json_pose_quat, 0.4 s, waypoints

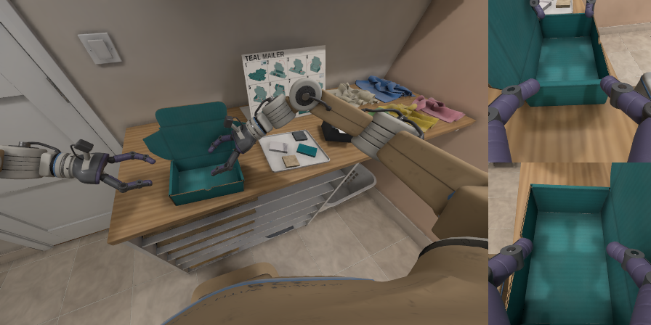R 445 -24 109, 4 80 -60, 100 -5 1, 75, tips 0 -46 146, 0 46 147. L 447 160 117, -4 -91 -42, -100 4 0, 61, tips 0 39 146, 0 -39 147. Base. Camera 100 -20 482, 63 -19 -76, -28 -96 0
{"right": {"position": [0.445, -0.024, 0.109], "rotation": [0.307, -0.646, -0.617, -0.328], "gripper": 0.075, "thumb": [0.000, -0.046, 0.146], "index": [0.000, 0.046, 0.147]}, "left": {"position": [0.447, 0.160, 0.117], "rotation": [0.388, 0.583, -0.608, 0.374], "gripper": 0.061, "thumb": [0.000, 0.039, 0.146], "index": [0.000, -0.039, 0.147]}, "base": [0.000, 0.000, 0.000]}

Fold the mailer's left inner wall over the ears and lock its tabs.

{"right": {"position": [0.440, -0.101, 0.098], "rotation": [0.364, -0.613, -0.587, -0.383], "thumb": [0.000, -0.045, 0.146], "index": [0.000, 0.045, 0.147]}, "left": {"position": [0.446, 0.160, 0.117], "rotation": [0.388, 0.582, -0.609, 0.374], "thumb": [0.000, 0.040, 0.146], "index": [0.000, -0.038, 0.147]}}
